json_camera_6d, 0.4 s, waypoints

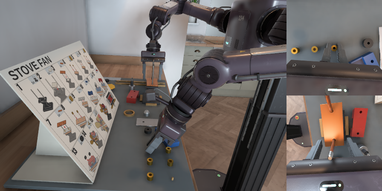R 42 -86 872, -4 99 14, -100 -4 0, 63. L 22 148 536, -49 76 43, 17 -40 90, 14. Base. Camera 381, 5 -91 -40
{"right": {"position": [0.042, -0.086, 0.872], "rotation": [-0.010, 0.141, -0.990, -0.999, -0.037, 0.005], "gripper": 0.063}, "left": {"position": [0.022, 0.148, 0.536], "rotation": [-0.852, -0.519, -0.063, 0.174, -0.396, 0.902], "gripper": 0.014}, "base": [0.000, 0.000, 0.000]}

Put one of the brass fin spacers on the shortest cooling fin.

{"right": {"position": [0.021, -0.114, 0.881], "rotation": [-0.133, 0.150, -0.980, -0.988, -0.093, 0.120], "gripper": 0.030}, "left": {"position": [0.025, 0.126, 0.527], "rotation": [-0.854, -0.517, -0.061, 0.174, -0.394, 0.902], "gripper": 0.000}, "base": [0.000, 0.000, 0.000]}
